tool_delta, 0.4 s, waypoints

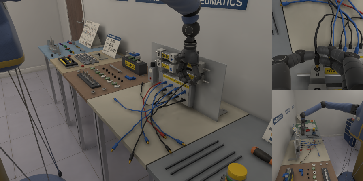R 248 441 994, 3 100 2, -45 0 89, 6, tips 0 -18 159, 15 7 161, -15 15 161. Base. Camera 639, -1 43 90, 100 3 0

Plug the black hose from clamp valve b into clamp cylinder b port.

R489502505500499502494t500505498i500496497m500493497 B500500500
